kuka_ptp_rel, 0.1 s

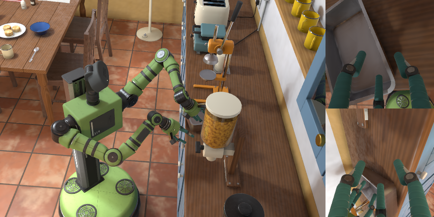R joints 75 -22 -58 81 -145 80 94, 471 303 103, 50 62 -61, 6 -72 -69, 56. L joints -2 128 6 120 -92 77 97, 426 460 103, 30 52 -80, 86 -50 0, 56. Torso joints 596. Camera 1272 -708 1501, -51 52 -69, 67 74 6

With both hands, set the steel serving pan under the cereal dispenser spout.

R: PTP_REL {A1 0.00, A2 -0.02, A3 0.01, A4 -0.13, A5 0.02, A6 -0.07, A7 -0.06}
L: PTP_REL {A1 -0.91, A2 -0.57, A3 -0.57, A4 -0.15, A5 -1.25, A6 -0.78, A7 0.39}
